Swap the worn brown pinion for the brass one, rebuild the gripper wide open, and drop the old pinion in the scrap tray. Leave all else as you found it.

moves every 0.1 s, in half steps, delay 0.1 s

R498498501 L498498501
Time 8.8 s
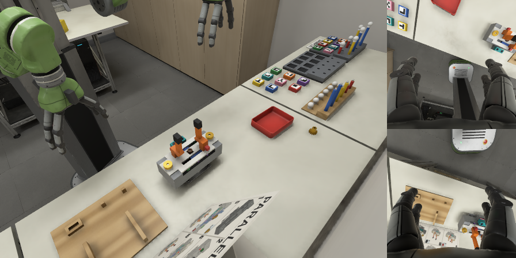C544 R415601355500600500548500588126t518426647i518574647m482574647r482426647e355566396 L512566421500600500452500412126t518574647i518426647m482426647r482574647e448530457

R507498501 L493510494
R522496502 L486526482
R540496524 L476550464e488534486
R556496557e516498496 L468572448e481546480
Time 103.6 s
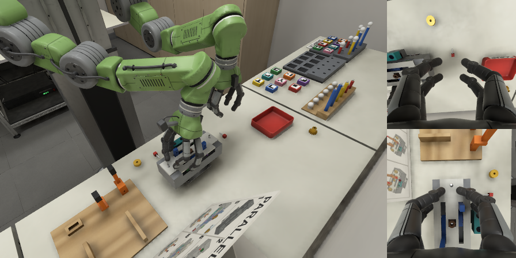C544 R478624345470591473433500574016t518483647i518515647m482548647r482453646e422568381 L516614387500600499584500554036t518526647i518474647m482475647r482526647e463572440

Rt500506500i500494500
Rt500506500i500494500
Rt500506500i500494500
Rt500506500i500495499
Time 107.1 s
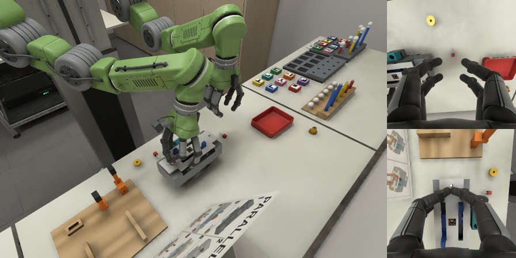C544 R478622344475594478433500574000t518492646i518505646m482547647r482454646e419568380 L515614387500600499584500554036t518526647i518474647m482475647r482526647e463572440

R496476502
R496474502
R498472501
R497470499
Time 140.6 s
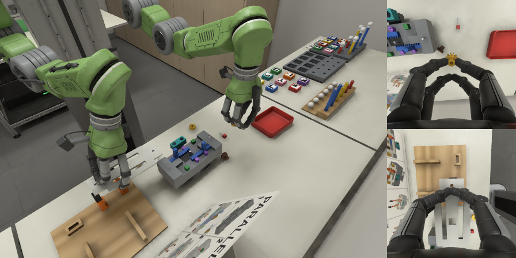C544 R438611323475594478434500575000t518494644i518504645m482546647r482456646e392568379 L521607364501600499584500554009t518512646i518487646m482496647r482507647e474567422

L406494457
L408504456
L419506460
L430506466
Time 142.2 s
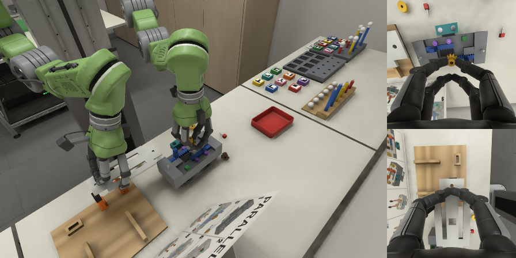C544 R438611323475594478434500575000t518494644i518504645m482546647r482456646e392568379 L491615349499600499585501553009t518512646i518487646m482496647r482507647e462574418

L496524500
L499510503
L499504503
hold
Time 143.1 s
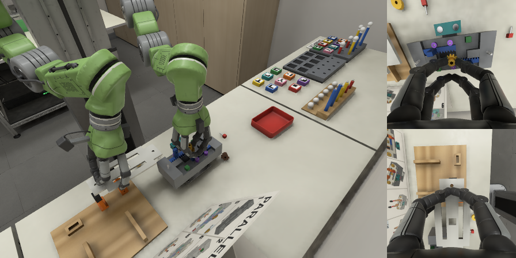C544 R438611323475594478434500575000t518494644i518504645m482546647r482456646e392568379 L490620349499600498585502553009t518512646i518487646m482496647r482507647e462576419

L499506503
hold
hold
hold
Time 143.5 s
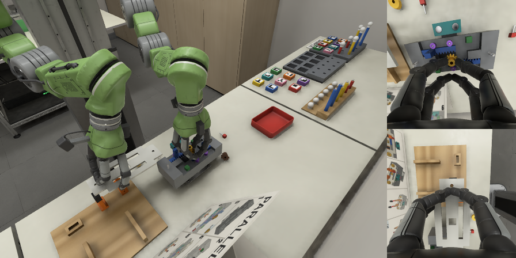C544 R438611323475594478434500575000t518494644i518504645m482546647r482456646e392568379 L490621349498600498585502553009t518512646i518487646m482496647r482507647e461577419

L496504502500506500500
L496508502500510500500
L497508503500504500500
L499502503500496500500
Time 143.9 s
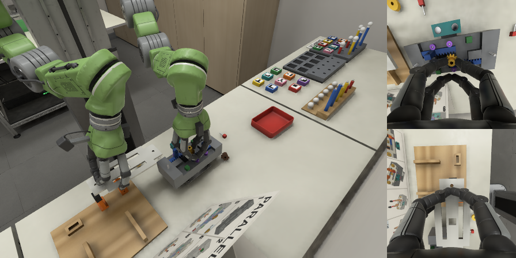C544 R438611323475594478434500575000t518494644i518504645m482546647r482456646e392568379 L490623349498600498587502549009t518512646i518487646m482496647r482507647e461577419

L501500502500490500500
L501500502500488500500
L502500504500488500500
L502500504500490500500
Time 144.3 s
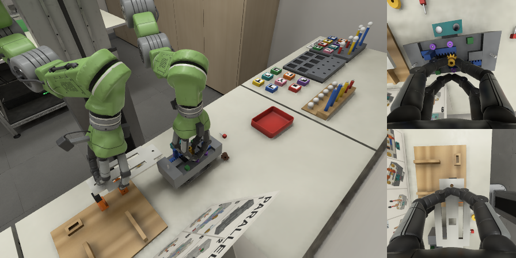C544 R438611323475594478434500575000t518494644i518504645m482546647r482456646e392568379 L490623349498600498583502555009t518512646i518487646m482496647r482507647e461578419

L501502502500496500500
L498502501500502500500
L498502501500504500500
hold
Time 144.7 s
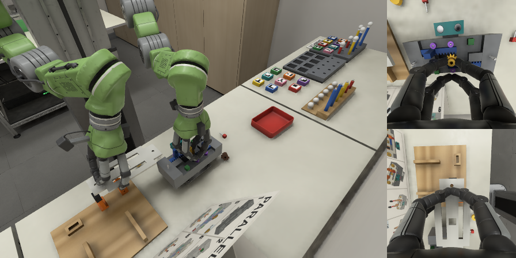C544 R438611323475594478434500575000t518494644i518504645m482546647r482456646e392568379 L490623350498600499582502557009t518512646i518487646m482496647r482507647e461578419

hold
L499498503
L499498503
Lt500492497i500514494
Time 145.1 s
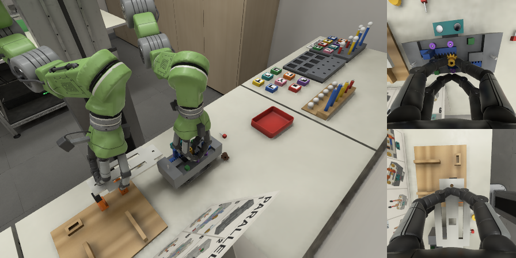C544 R438611323475594478434500575000t518494644i518504645m482546647r482456646e392568379 L490623349498600499583502556009t518512646i518487646m482496647r482507647e461578419

L499500503
L499502503
L498506501
L498508501
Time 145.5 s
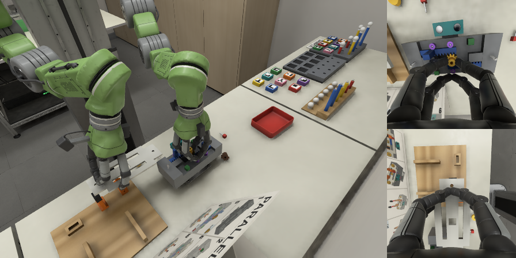C544 R438611323475594478434500575000t518494644i518504645m482546647r482456646e392568379 L490624349498600499583502556009t518513646i518487646m482496647r482507647e461578420

L499506503
hold
hold
Lt500494498i500510496m500511495r500489495
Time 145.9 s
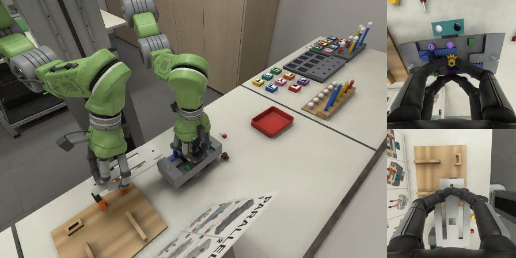C544 R438611323475594478434500575000t518494644i518504645m482546647r482456646e392568379 L490625349498600498583502556009t518513646i518487646m482496647r482507647e461578420

Lt500498500i500504499m500504499r500496499
Lt500501500i500499500m500499500r500501500
hold
Lt500502499i500498499m500499499r500502499
Lt500502500i500498500m500498499r500503500
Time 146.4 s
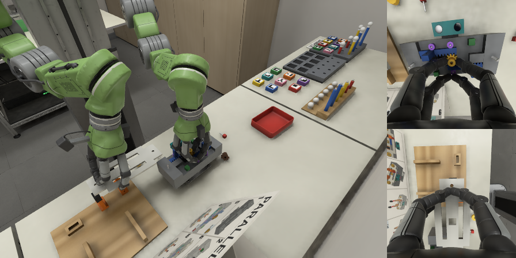C544 R438611323475594478434500575000t518494644i518504645m482546647r482456646e392568379 L490625349498600499583502556013t518515646i518485646m482493647r482508646e461578420

Lt500505500i500495500m500495499r500507500
Lt500503500i500496500m500490499r500509500
Lt500501500i500499500m500491500r500510500
Lt500498500i500502500r500506500
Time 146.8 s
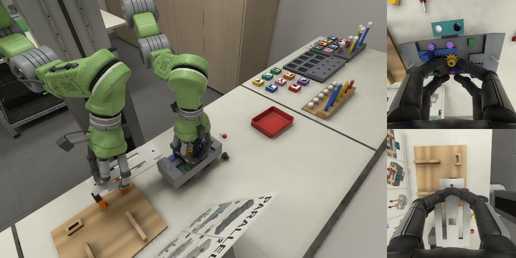C544 R438611323475594478434500575000t518494644i518504645m482546647r482456646e392568379 L490625350498600499583502556021t518518646i518481646m482486646r482516646e461578420

Lr500501500
Lt500499500
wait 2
L498496501
L498480501
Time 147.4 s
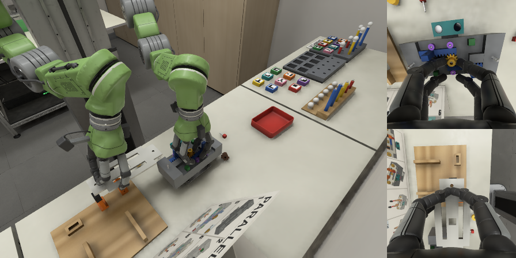C544 R438611323475594478434500575000t518494644i518504645m482546647r482456646e392568379 L490625349498600499583502556017t518517646i518483646m482483647r482517646e461578420

L500462504
L506446515
L514442529
L528458558500496500500
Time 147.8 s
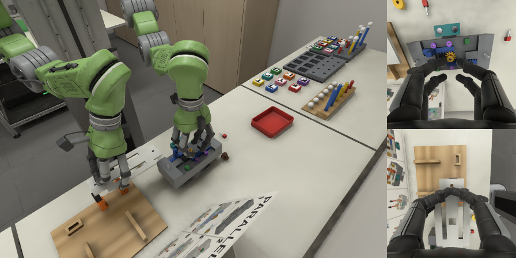C544 R438611323475594478434500575000t518494644i518504645m482546647r482456646e392568379 L492616352498600498583502556017t518517646i518483646m482483647r482517646e462575420

L540480585500492500500
L537496595503480501500
R502498504 L526502589503468501500
R515500511 L515506574502462499500
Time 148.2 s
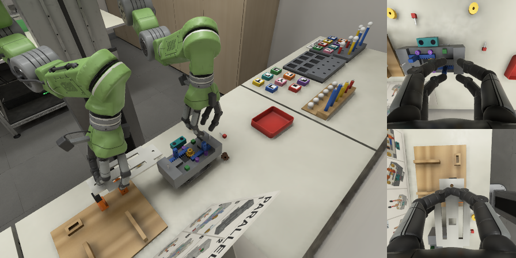C544 R438611323475594478434500575000t518494644i518504645m482546647r482456646e392568379 L499613369498600498575503566017t518517646i518483646m482483647r482517646e461576432

R533500521 L509506563502460499500
R560500536 L506506556504460498500
R585500547 L504506552503458501500
R597502555 L504506552503458501500
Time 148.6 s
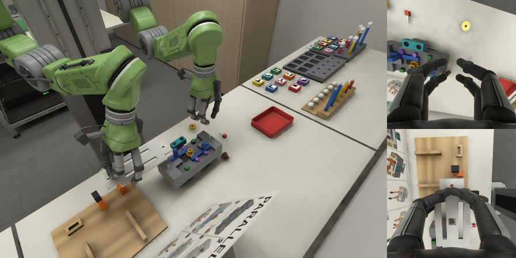C544 R450612329475594478434499575000t518494644i518504645m482546647r482456646e399567379 L500614381500600498553502585017t518517646i518483646m482483647r482517646e458579440

R597500557 L504506552503460501500
R592500555 L502506551502460499500
R583502550 L501506549502460499500
R566510540 L501506549502462499500
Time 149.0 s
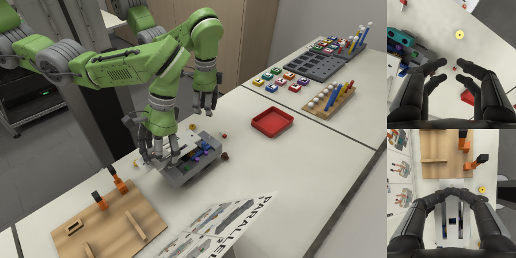C544 R469612340474594478434499575000t518494644i518504645m482546647r482456646e413564379 L502616391500600499526501597017t518517646i518483646m482483647r482517646e455582446

R550516531 L501504545503464501500
R532516519 L499504535503472501500
R517512510 L498502522502482499500
R506506504
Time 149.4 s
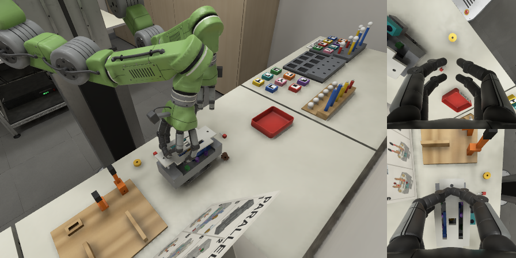C544 R477616344474594478434499575000t518494644i518504645m482546647r482456646e420564380 L502617398500600499506501600017t518517646i518483646m482483647r482517646e453582451

L499500503500498500500
hold
hold
R498504501504500494500
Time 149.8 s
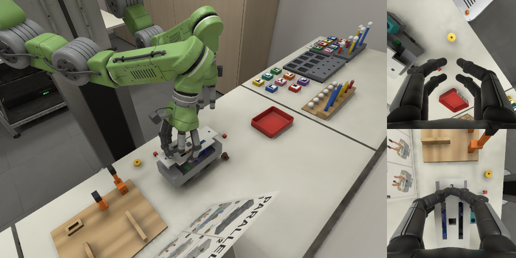C544 R478616344475594478434500575000t518494644i518504645m482546647r482456646e420564380 L502617399500600499505501600017t518517646i518483646m482483647r482517646e453582451

R499508498509500490500
R497510499
R497510499503500497500 L496498500
hold
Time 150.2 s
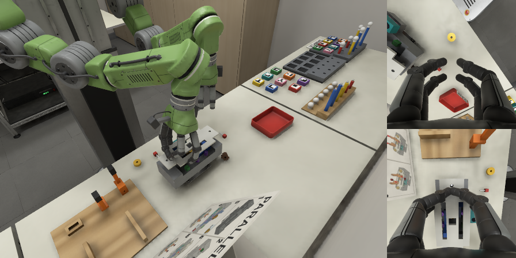C544 R478618344479596482434500575000t518494644i518504645m482546647r482456646e418567379 L502617399500600500505500600017t518517646i518483646m482483647r482517646e453582451

hold
hold
L498498501
R496500500
R496506500
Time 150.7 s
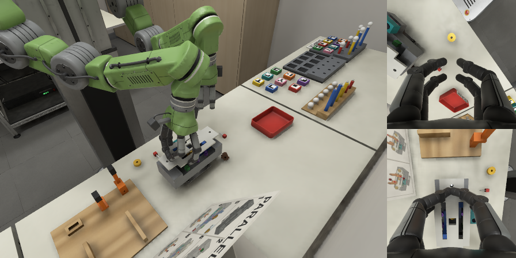C544 R478619344479596482434500575000t518494644i518504645m482546647r482456646e418567379 L502617399500600499505501600017t518517646i518483646m482483647r482517646e453582451

R498514501
R498514501
R498508501
R498504501
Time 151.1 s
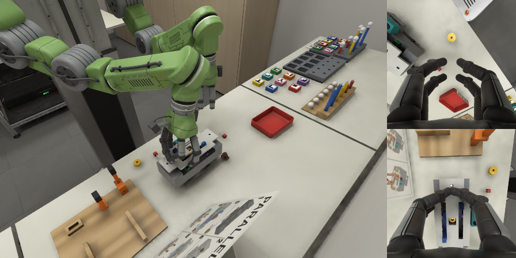C544 R478621344479596482434500575000t518494644i518504645m482546647r482456646e418568379 L502617399500600500505500600017t518517646i518483646m482483647r482517646e453582451

R498504501
hold
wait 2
R498500501
R498502501
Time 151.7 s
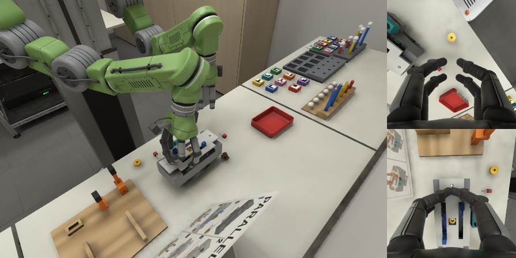C544 R478622344479596482434500575000t518494644i518504645m482546647r482456646e418569379 L502617399500600500505501600017t518517646i518483646m482483647r482517646e453582451

R498506501
R498510501
R498510501
R497508499
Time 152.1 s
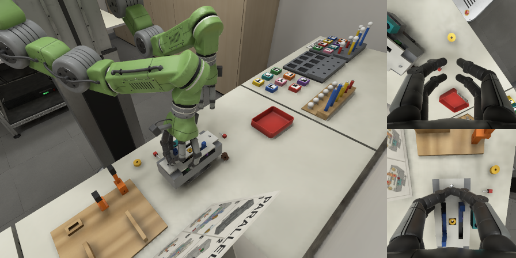C544 R478624344479596482434500575000t518494644i518504645m482546647r482456646e418570379 L502617399500600499505501600017t518517646i518483646m482483647r482517646e453582451

hold
R496502502
hold
hold
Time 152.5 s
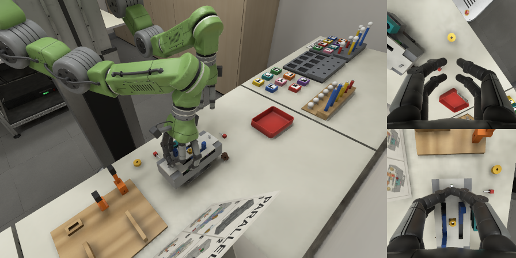C544 R478625344479596482434500575000t518494644i518504645m482546647r482456646e418570379 L502617399500600499505501600017t518517646i518483646m482483647r482517646e453582451

R498500501t500514493i500478487m500468494r500532494 L493504503500488500500t500506500i500493500m500494500r500506500
Rt500490502i500505500m500483499r500516499 L489510505500474500500t500509500i500491500m500491500r500509500e494504507
Rt500463503i500537503m500501500r500498500 L485516506500466500500e491504510
Rt500455502i500548502m500507500r500491500 L483518505500462500500e489504511
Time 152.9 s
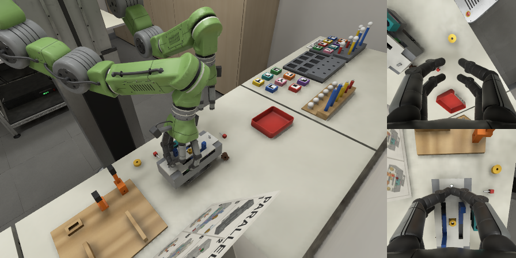C544 R478625344479596482434500575000t519490645i518506645m482546647r482455647e418570379 L501618399500600499494501600030t518524646i518477646m482477647r482523646e451583452

Rt500455499i500543500m500508499r500491499 L481518506500460500500e488506514
R496504500500500500500t500480498i500533498r500492500 L483518505500460500500e488502514
R498496501497500503500t500496500i500511499m500502500r500497500 L483518507500460500500e485500515
R497492503494500507500t500503501i500501500 L482518508500458500500e486504514
